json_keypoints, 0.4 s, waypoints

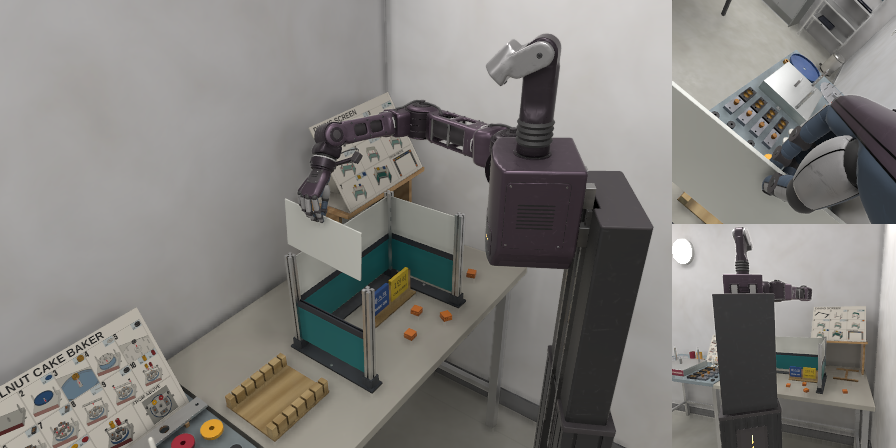R 510 -130 483, -6 7 -100, 39 92 4, 0, tips 13 33 104, 18 43 105, 4 43 105, -11 41 103, -22 42 91. Base. Camera 200 1049 1157, 20 -85 -50, -98 -19 -7
{"arm": {"points": [517.7, -138.9, 602.8, 506.4, -139.1, 482.9, 514.1, -120.7, 483.8], "thumb": [12.9, 32.6, 104.1], "index": [18.0, 43.4, 105.0], "middle": [3.9, 43.1, 104.7], "ring": [-10.7, 40.6, 102.6], "little": [-22.4, 42.3, 91.1]}, "base": [0.0, 0.0, 0.000]}

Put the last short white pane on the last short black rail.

{"arm": {"points": [503.3, -134.8, 591.2, 488.2, -133.9, 471.8, 495.7, -115.4, 472.6], "thumb": [13.1, 58.8, 90.9], "index": [15.6, 24.6, 94.6], "middle": [4.0, 39.4, 102.8], "ring": [-8.7, 33.6, 98.5], "little": [-22.5, 42.4, 91.2]}}
